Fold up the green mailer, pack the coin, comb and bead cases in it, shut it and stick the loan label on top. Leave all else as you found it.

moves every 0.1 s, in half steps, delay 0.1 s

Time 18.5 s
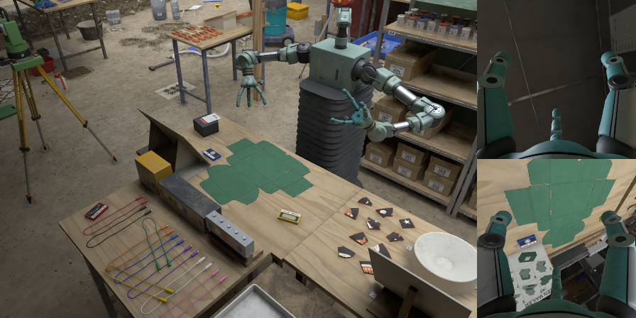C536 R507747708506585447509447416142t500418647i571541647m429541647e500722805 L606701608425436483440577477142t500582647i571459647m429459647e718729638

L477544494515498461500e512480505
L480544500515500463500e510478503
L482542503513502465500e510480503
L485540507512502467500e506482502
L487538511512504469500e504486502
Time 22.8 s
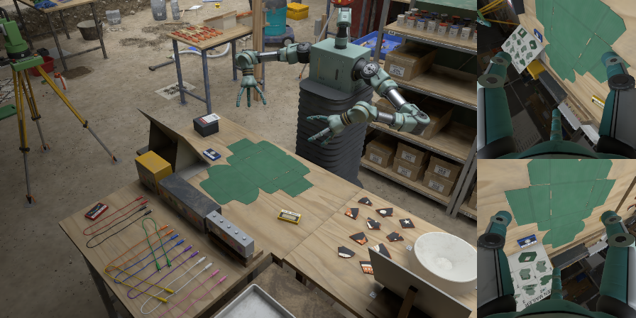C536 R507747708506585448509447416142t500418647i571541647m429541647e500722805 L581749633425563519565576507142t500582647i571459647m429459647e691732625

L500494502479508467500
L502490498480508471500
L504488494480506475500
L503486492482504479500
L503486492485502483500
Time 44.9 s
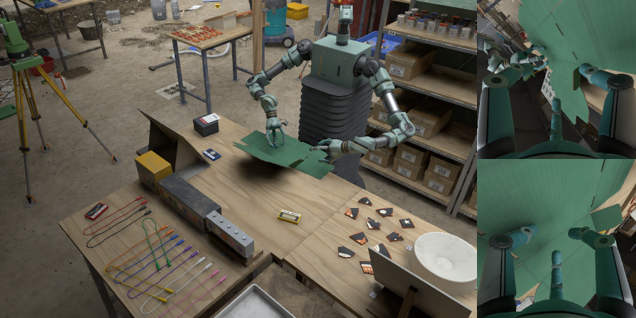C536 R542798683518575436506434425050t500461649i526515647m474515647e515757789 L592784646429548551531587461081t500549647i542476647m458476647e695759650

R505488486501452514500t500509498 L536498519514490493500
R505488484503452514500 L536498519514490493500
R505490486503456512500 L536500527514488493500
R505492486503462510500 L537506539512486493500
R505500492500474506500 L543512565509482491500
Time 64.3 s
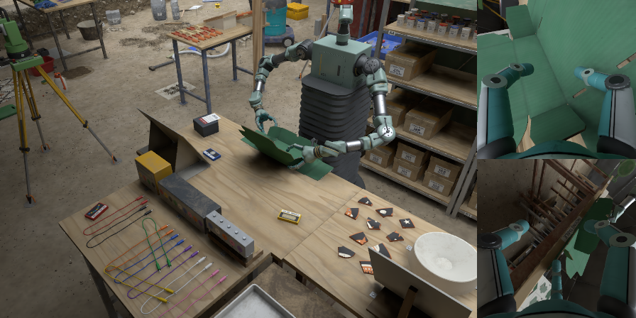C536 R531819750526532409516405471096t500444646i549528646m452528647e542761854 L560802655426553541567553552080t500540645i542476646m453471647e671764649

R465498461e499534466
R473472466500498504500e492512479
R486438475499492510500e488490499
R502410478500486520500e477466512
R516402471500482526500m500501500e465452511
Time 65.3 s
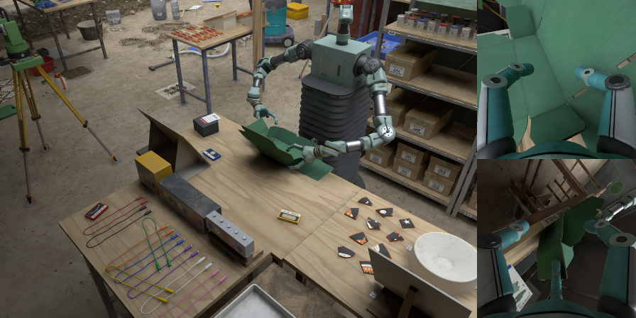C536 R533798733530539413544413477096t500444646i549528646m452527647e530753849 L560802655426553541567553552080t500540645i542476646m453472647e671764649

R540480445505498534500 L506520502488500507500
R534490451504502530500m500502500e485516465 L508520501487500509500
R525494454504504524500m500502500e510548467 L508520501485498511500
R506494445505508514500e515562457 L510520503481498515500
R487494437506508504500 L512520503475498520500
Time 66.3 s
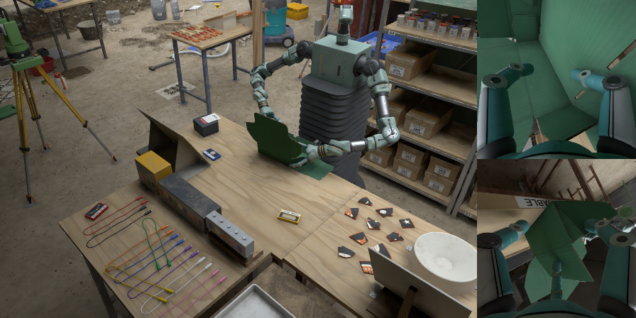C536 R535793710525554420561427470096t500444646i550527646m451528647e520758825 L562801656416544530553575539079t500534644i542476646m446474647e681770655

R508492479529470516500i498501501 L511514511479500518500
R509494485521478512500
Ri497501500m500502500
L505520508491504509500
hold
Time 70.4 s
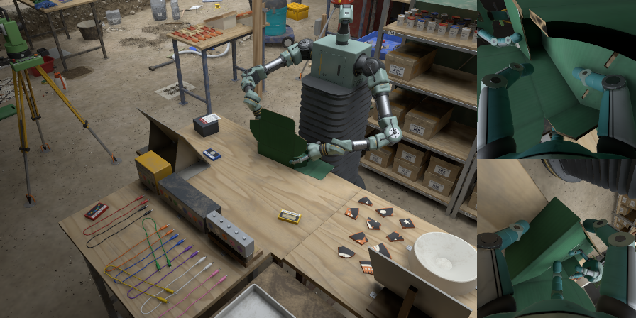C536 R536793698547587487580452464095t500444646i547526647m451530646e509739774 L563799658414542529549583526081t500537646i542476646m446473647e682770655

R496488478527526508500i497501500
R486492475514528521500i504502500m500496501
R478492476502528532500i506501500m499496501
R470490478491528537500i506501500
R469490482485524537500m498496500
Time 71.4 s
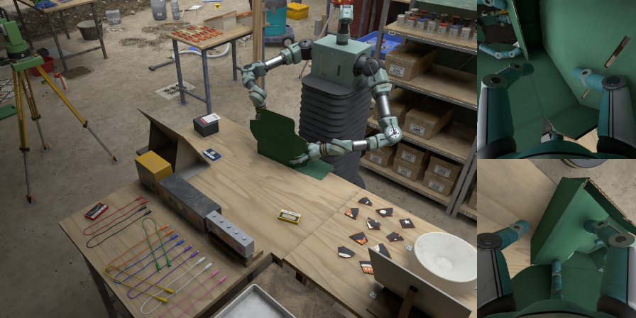C536 R529790692521596482574472439095t500444646i548528647m453527647e508731772 L563799658414541529549583527081t500537646i542476646m447473647e682770655

Rm497499500
Rt500522500i484491500m501501500
Rm516492500
Ri483490499
Ri484489498
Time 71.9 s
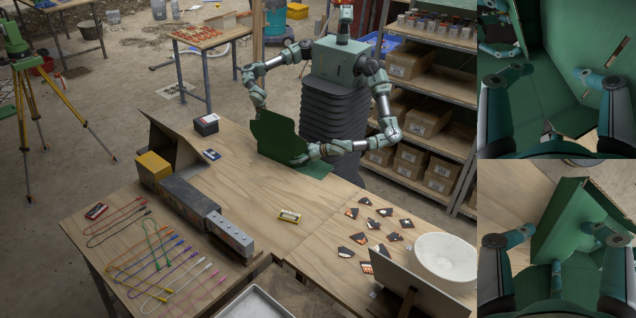C536 R529789692522596481574472439070t500463647i538523647m459524647e508731772 L563799658414541530549583528081t500537646i542476646m447473647e682770655

Ri484488496m508496499
Ri486489496m507496499
Ri488489497m507496499
Ri495492500m506497499
Ri503497503m507496499
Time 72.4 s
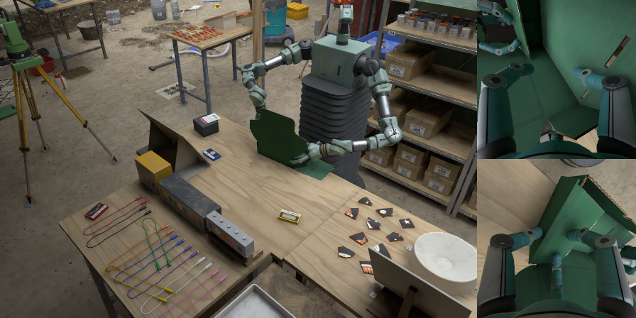C536 R530789692522596481573471438045t500466647i521512644m472517646e508731772 L563799658414541530549583528081t500537646i542476646m448473647e682770655

Ri510501504
Ri517505504
Ri520507503
Ri520507503
Ri516507500
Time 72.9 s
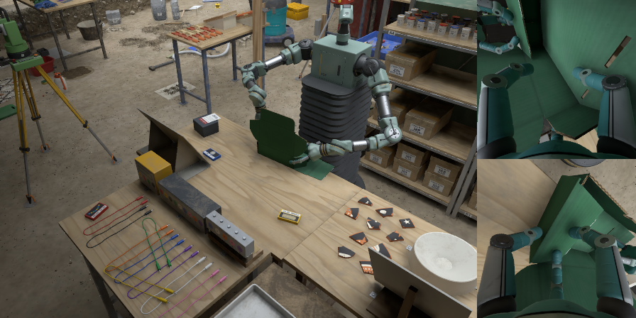C536 R529789692522596482573472438050t500466647i534518648m477514645e508731772 L563799658414541530549583528081t500537646i542476646m448473647e682770655

R502504498i506504499
R501510492500500498500i493499498
R501518484498500496500i487496498
R501524482504500502500i488495499
R503526486511498511500i492497499
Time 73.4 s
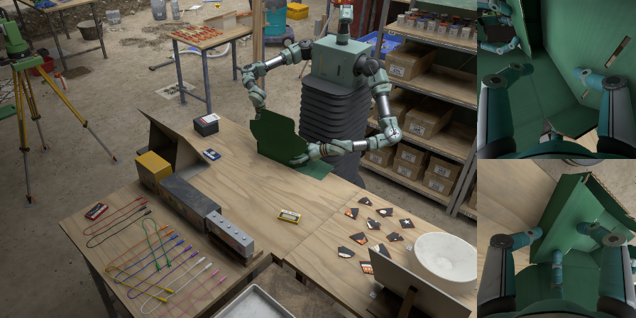C536 R529790691522595480573470439050t500466647i535519647m480514644e508733771 L563799658414541530549582528081t500537646i542476646m448473647e682770655

R505528492517498519500i496498500
R508528493520500523500
R506530496518500521500t500501500
R504532498515500519500
R504534500513500515500
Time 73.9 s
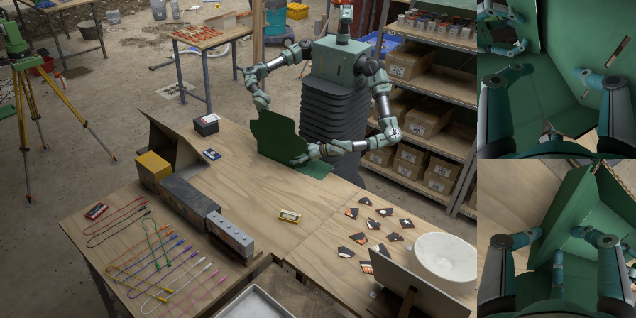C536 R529796689510599491576486437047t500466647i530517647m479515645e511731763 L563799658414541530549582528081t500537646i542476646m448473647e682770655

R504534500513500515500t500502500
R504534498513500513500
R502532498511500511500
R502524498
Rt500499500
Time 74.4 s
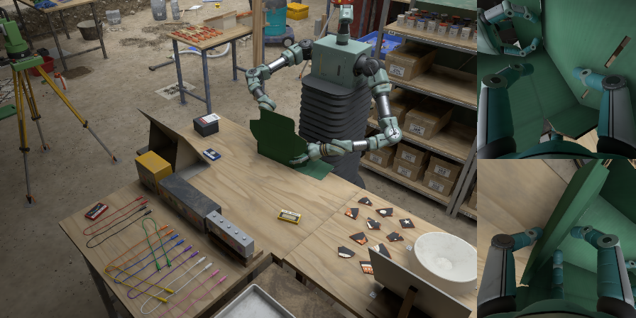C536 R530803689501600499577499436046t500467647i530517647m478516645e514733757 L563799658414541530549583528081t500537646i542476646m448473647e682770655

hold
Rt500498500
hold
Rt500500501
Rt500513502
Rt500520498
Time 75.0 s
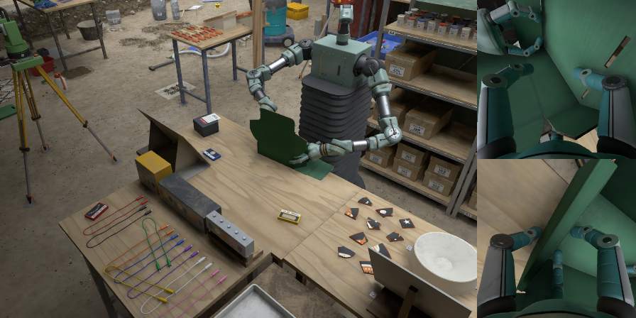C536 R530804689500600499577500436047t500467648i530517647m478516645e515733757 L563799658414541530549583528081t500537646i542476646m448473647e682770655

Rt500528489
Rt500530484
Rm500495499
Rm500494499
Rt500520489i499499500m500493499
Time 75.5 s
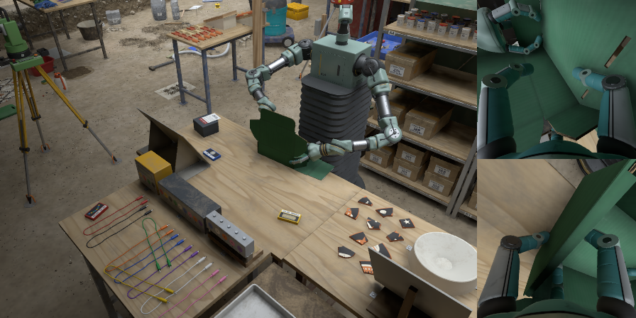C536 R528804691499600500577501436038t500480644i530517647m478515645e514733758 L563799658414541530549582528080t500537646i542476646m448473647e682770655

hold
hold
hold
R512496493
R508496495
R506494498
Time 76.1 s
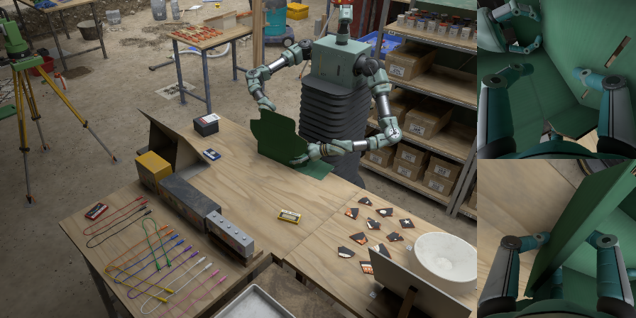C536 R528804691499600500577501436036t500481644i529516647m478514645e514733758 L563799658414541530549582528080t500537646i542476646m448473647e682770655

R502494500
R500494500
R498494502
R498494502
R496494504i501500500
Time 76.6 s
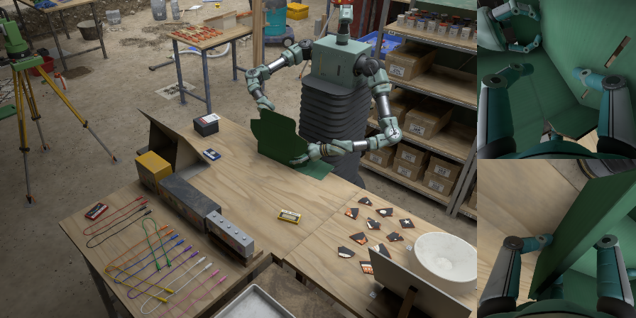C536 R527804692500600500577500436034t500486642i529517647m478516645e513733759 L563799658414541530549583528080t500537646i542476646m448473647e682770655

R494494504
R492492507i502498499m500492499
R490492507t500511493i502496499
R489492509i502494499m501490499
R487490509t500509494i502491499
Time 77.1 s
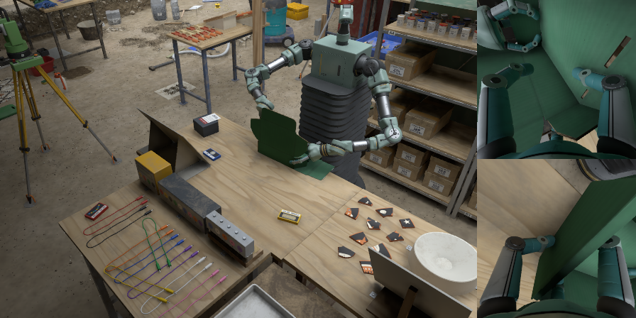C536 R526803692501600499577499436034t500490640i530520646m478519645e513733761 L563799658414540530549583528080t500537646i542476646m448473647e682770655

R485488511
R483484511
R483484511
R488486507t500508494i497498500
Rt500511491i494498500m502491498
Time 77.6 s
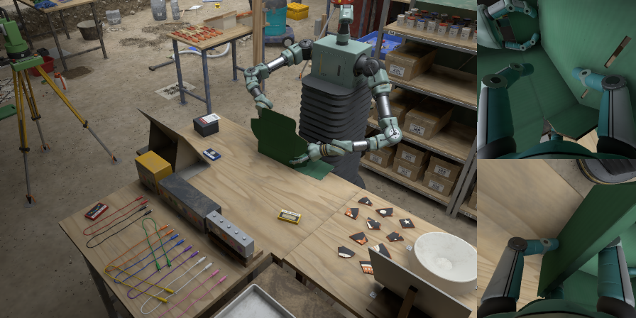C536 R525802694501600500577499436029t500496636i532518647m478517646e512732762 L563799658414541530549583528080t500536646i542476646m448472647e682770655

Rt500513488i492496499 L504528504
Rt500512488i492493498m503488497
Rt500511490i492489496m504487496
Rt500509492i492486495m505486496
L502522504
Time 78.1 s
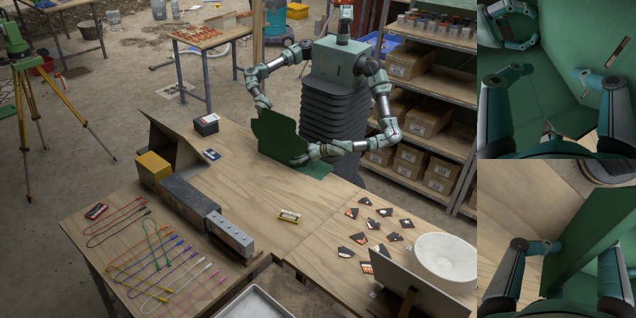C536 R524802694501600500577499436028t500500634i529520647m477519647e511732762 L563799658414541530549583528080t500536646i542476646m448472647e682770655

R494492500 L500510502
R496492498i501495499 L498498500
Ri501493500 L496486498
R498492498i501490499 L494474498
R502494500i500487499 L492466499
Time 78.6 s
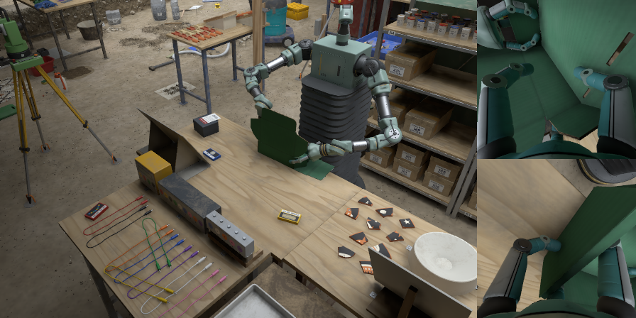C536 R524802693501600500577499436028t500499634i530520647m477519646e511732762 L562798657414540531548584527082t500543646i542476646m451474647e682770655

Ri499485498m504487497 L499466492498496504500
Ri497484498 L513472483500488502500
L526484472502480500500t500508500i507496501m498497500
L532490468504476498500t500507500m496496500
L547488462508478493500i505497500
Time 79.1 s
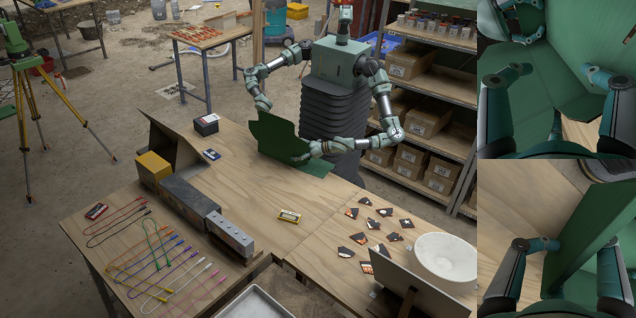C536 R524801693500600499577499436027t500499634i531517648m478519646e511731762 L565793653411539523545584531092t500554647i547473647m453473647e686767654

L571478458513486489500m498499500
L582464468505498490500
L574452492490510497500
L556446520472518506500
L543444535465520511500
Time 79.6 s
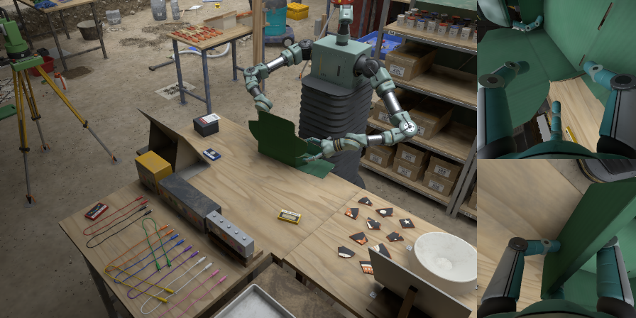C536 R524801693501600500577499436027t500499633i531516648m478519646e511731762 L579786648412543521548582531096t500556647i548472647m451472647e699758651

L539444539461520513500
L539440539461522513500
L530448546461522515500
L510454557461520515500
L489466571461518517500
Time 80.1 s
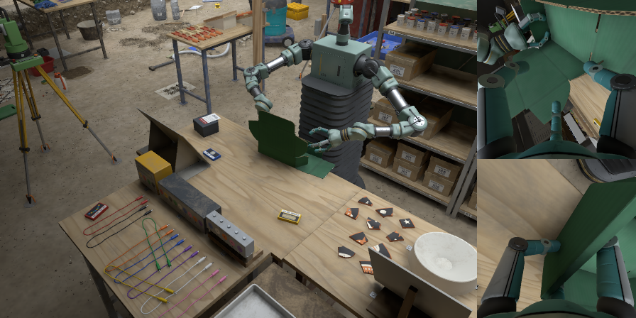C536 R524801693501600500577499436027t500499633i531516648m478519646e511731762 L585776656411540523541591499096t500556647i548472647m451472647e708752651

L476472580459516517500
L470476584459516519500
L468476585459514519500
L470476582461514519500
L470476582461514519500
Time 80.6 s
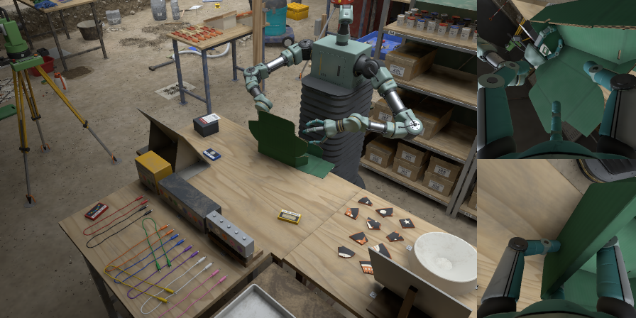C536 R524801693501600500577499436027t500499633i531516648m478519646e511731762 L580771673409535522528591468096t500556647i548472647m451472647e703761654

R500498502 L464478583461516517500
R500502502 L454484586463514515500e426570532
R500508502 L438494587465512513500e405576537
R500514502 L422504586469510508500e385580547
R502518502 L408512587470508506500
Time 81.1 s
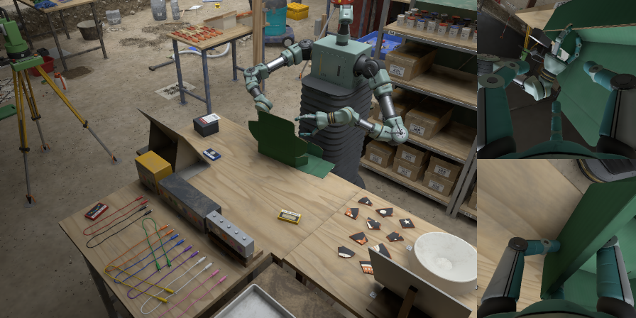C536 R524803693501600499577499436027t500499633i531516648m478519646e512732762 L569768690408531522514581444096t500556647i548472647m451472647e687775661

R502522504 L402516586472508504500
R502522504 L400518588472508504500
R502524504i498501499 L400518586472508504500
R502528504i497502498 L419514572476506504500
L449508544
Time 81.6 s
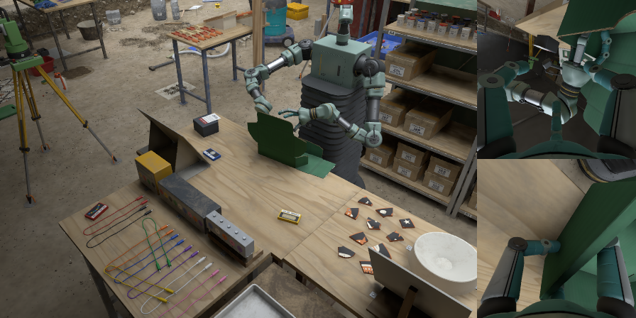C536 R524805693501600499577499436027t500500631i530519647m479520645e512734762 L549772708408532521508569428096t500556647i548472647m451472647e661786674

Ri496498498
R506518502i497495498
Ri497491499
hold
hold
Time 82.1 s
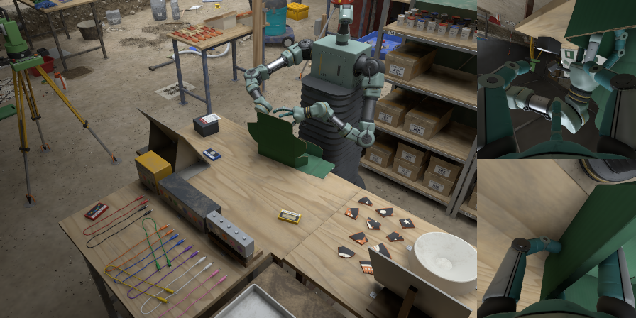C536 R524806693500600498577499437027t500500631i529520646m480520645e512735763 L546773710408533520507567426096t500556647i548472647m451472647e658787675

Ri501496501
Ri501493502
Ri502491503
Ri502488503 L502498498
Ri503486501
Ri504485500
hold
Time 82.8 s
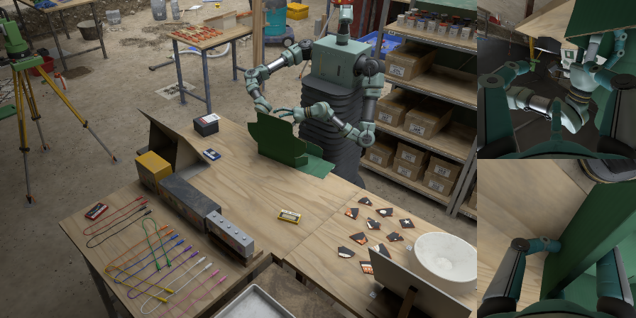C536 R524805693501600499577498436026t500499632i529518648m479519645e512735762 L546773709408533520507567426096t500556647i548472647m451472647e658787675

hold
L466502531
L436508555e432518557
L432518559
L457528537
L487530513
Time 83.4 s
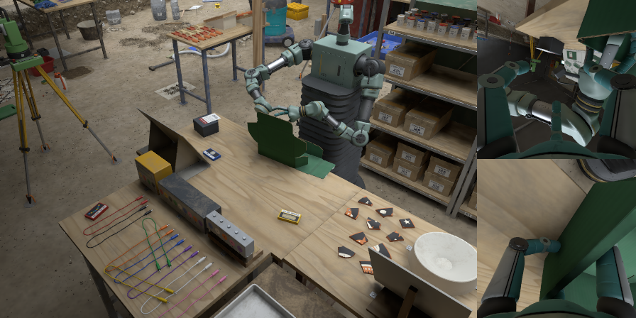C536 R524806693502600499577498436026t500499632i529517648m480519645e512735762 L537775717408533521507567426096t500556647i548472647m451472647e649789683

L500528500
L504524496
L504524496
L502526494
L502532494t500503500
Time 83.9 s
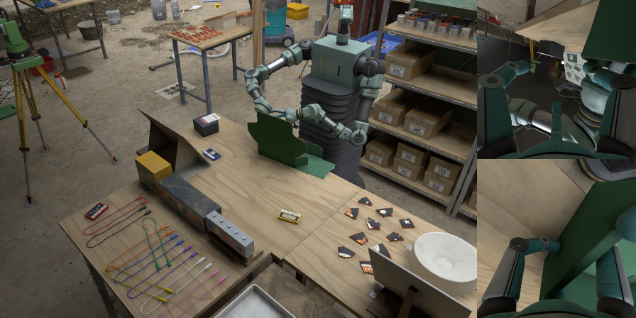C536 R524806693502600499577498436026t500498632i529517648m480518645e512735762 L537780717407532520507567426093t500552647i548472647m451472647e651790684

L503538492t500507500
L504542494t500511500
L502548494t500516500
L502552496t500521500
L502552496t500526501
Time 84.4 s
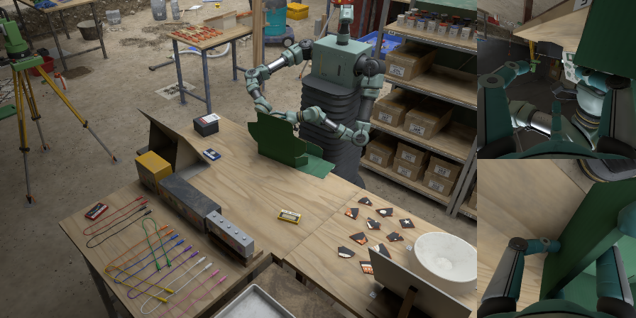C536 R524806693501600499577498436026t500499632i529517648m479519646e513735762 L537782715407531520505565424085t500539645i548472647m451472647e653790684

Lt500531501
Lt500536500
Lt500541499
Lt500545498
Ri501501498 Lt500549496
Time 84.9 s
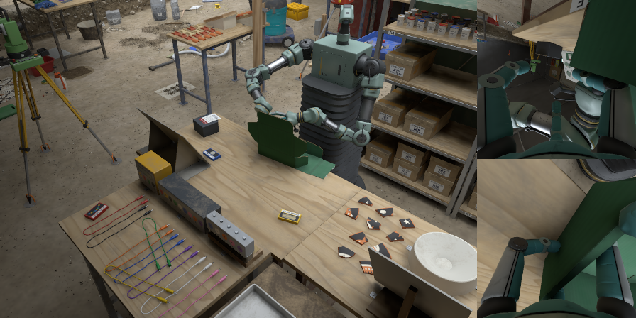C536 R524806693502600499577498436026t500498632i529517648m479519646e513735762 L537783715407530519505564423083t500537645i548472647m451472647e654790683

Ri501501497 Lt500551494
Ri503502497 Lt500552492
Ri502499497m502485497 L500550496t500551492
Rt500508495i502495499 Lt500550492
Ri501492501 L500546494t500512503i495503500m504503500
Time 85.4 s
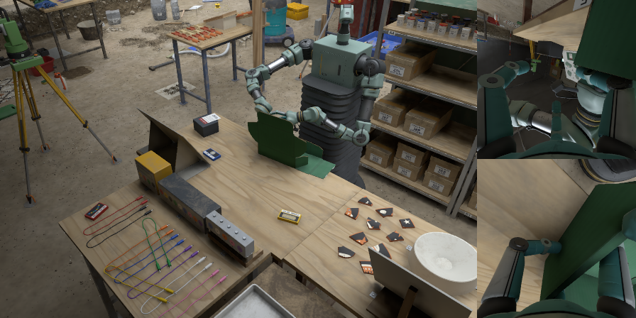C536 R524806693500600498577499436028t500501631i530520644m479521645e513735762 L537782716407530519505564423088t500543645i548472647m451472647e653791684

L498526498t500495502i490506500m510506500
L498502504t500492502i489506500
Ri498496502 L497472518t500491501i490506500m510506500
Ri497494503 L504446520t500490501i490506500m511506500
Ri494492503 L518424501510500497500t500488500i489506500m511506500
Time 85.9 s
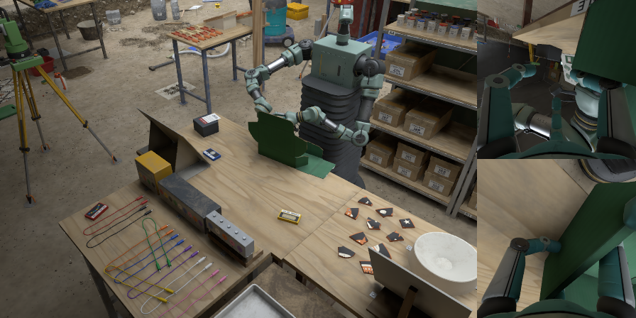C536 R524806693501600499577498437027t500500631i531519646m480520645e512735762 L537782716408534520508565425062t500531647i537479647m462478647e651790684

Ri495491503 L543426479513498491500i489506500m511506500
Ri495489501 L573444456521498484500t500495500i489506500m511506500
Ri495489500 L598464442526496478500t500496500i489506500m511507500e557472429
L611480433528496474500i490506500m511506500e580466420
L613484431528494474500t500493498i493504497m508504497
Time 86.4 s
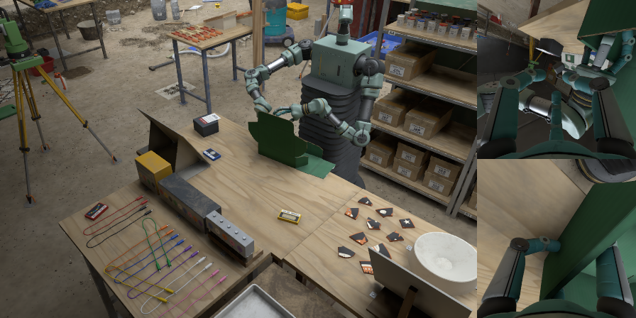C536 R524806693502600500577498436027t500498633i529517648m479519646e513735762 L549770710411539523515573434030t500519647i521488647m478487647e657785673

L609490428526492474500t500499500i499501500m502501499
L604496422526490476500t500501500i498501500m502501500
L598504414524488476500
L593510409520488478500
L591514405518486479500m501501500e625428456
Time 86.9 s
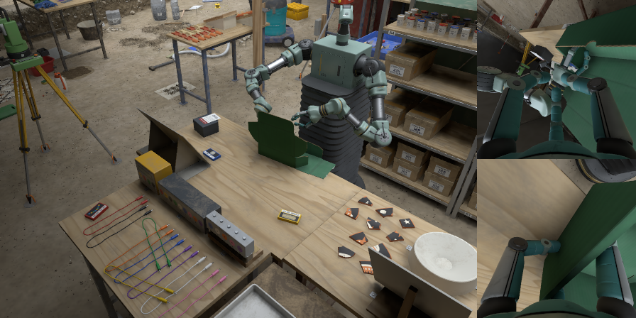C536 R524806693502600500577498436026t500499632i529517648m479519646e512735762 L571769694417550525533580450021t500518646i516491646m484490647e680772657

L591516405519486481500e624424469
L589516405519484481500e621420477
L587516405518484479500e611414482
L579520404516484479500
L565528401514486479500
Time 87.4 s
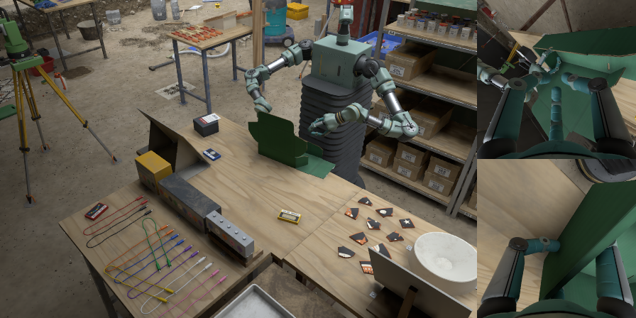C536 R524806693502600500577498436026t500499633i529517648m479518646e513735762 L590773674423559524550580466020t500518646i515491646m484491647e705755652

L540544395511488481500
L518556390509488481500
L501564388507490481500
L498560400505490482500
L499540434503494488500
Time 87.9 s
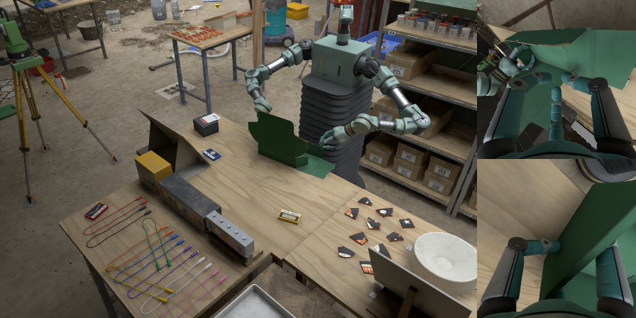C536 R524806693502600500577498436026t500499632i529517648m479519646e513735762 L597784651429567523563574477020t500518646i515491646m484491647e707750650

L500520470
hold
hold
hold
hold
hold
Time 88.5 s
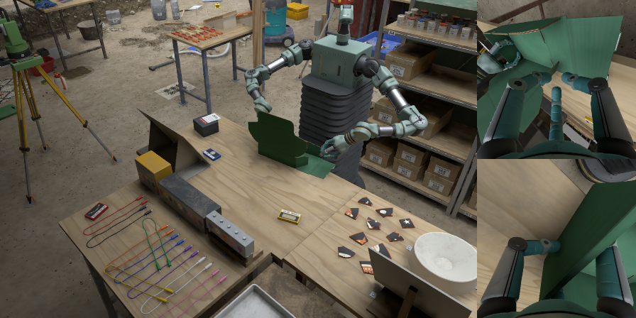C536 R524806693502600500577498436026t500499632i529517648m479519646e512735762 L598788645431569522566572479020t500518646i515491646m484491647e706751649

L496496502
hold
hold
L498498502
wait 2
R500510504
R500504504
R500498504
R502492506500502506500
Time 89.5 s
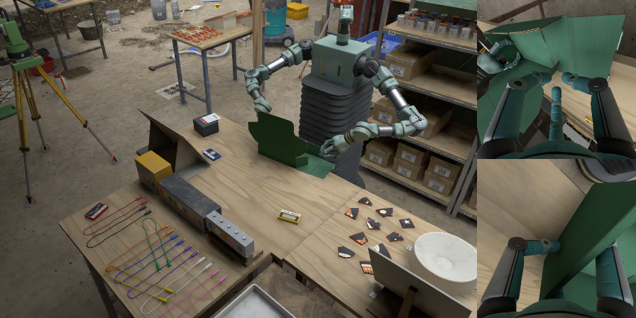C536 R524805693502600500577498436026t500499633i529517648m478519646e512734762 L597788645431569522566572479020t500518646i515491646m484491647e706751649

R507492514500508504500i501500497 L496498496500506500500
R514492521498516504500i506503497 L491498489500512500500
R518494527498524504500i508503497 L485498483500516500500
R518496527500526502500i507499497 L485498483500516500500
R511498519500520502500t500508494i505493497 L487496487500512500500
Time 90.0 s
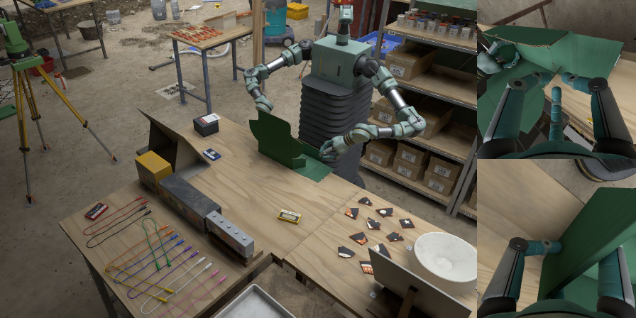C536 R527805696500600499571499430030t500500632i532523646m478519646e511733764 L595788643433569526565572475020t500518646i515491646m484491647e702751648

Ri501487498m503485496
hold
hold
Ri493494503
Ri494493503
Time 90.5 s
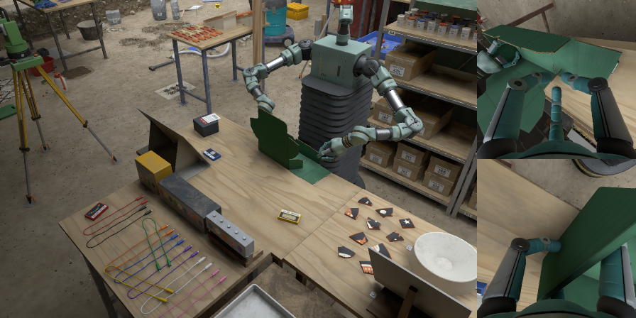C536 R528805697500600499566499425029t500499633i534520645m479518646e510733765 L594788641434569529564572472020t500518646i515491646m484491647e700752647

R500498504i494492503 L502498504
R500498506i493489501
R500498506502500502500i491485498 L502496504
Ri490483495m504486496
hold
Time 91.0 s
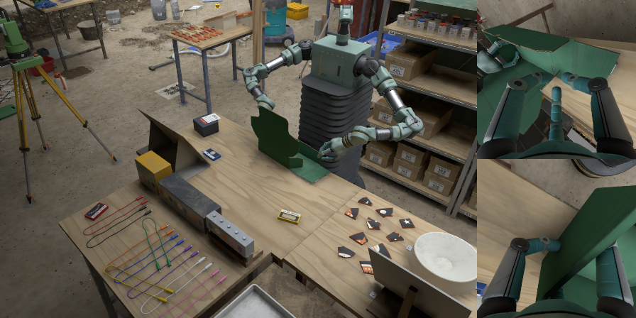C536 R528805698500600500566500425028t500498634i530519650m477517646e510733765 L595788642434569529564572472020t500518646i515491646m484491647e700751647

hold
Ri501498497
R502498506i504498497 L500498504500502500500
R520498521i505497497 L504498504500508500500
R537498533i502493496m504486496 L508498501500516500500
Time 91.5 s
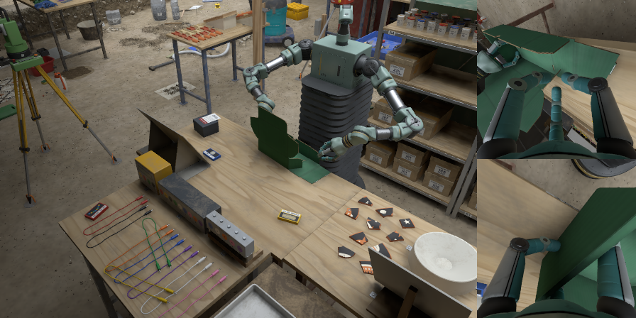C536 R528805698500600500566500425029t500500633i532521647m478518646e510733766 L595788642434569529563572472020t500518646i515491646m484491647e700751647

R536498531t500508494i498488497 L508496501498516500500
Ri496482497 L506496502
R507498508500500500500
R502498504 L500498502500500500500
L500498502
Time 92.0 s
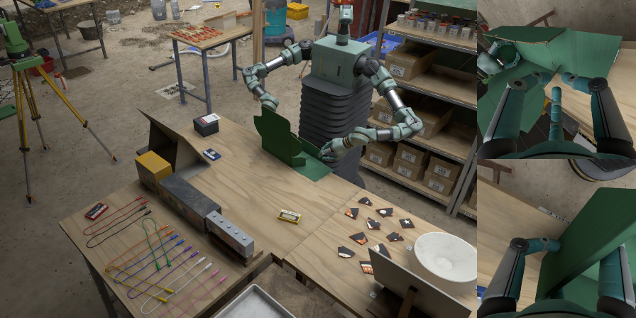C536 R533805702500600500566500425028t500498633i532519646m478517646e509732768 L596788642437569534561572467020t500518646i515491646m484491647e699751646

hold
L498510500
L494530494500504500500
L487552491500506500500
L485564487500508500500
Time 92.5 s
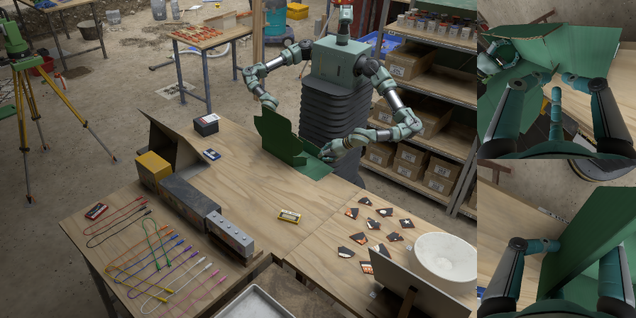C536 R533805702500600500566500425028t500499633i532519646m478517646e509733768 L595791641437569535561572466020t500518646i515491646m484491647e697753647

L487558489
L495544492
L502530498
L506524500
L506520500
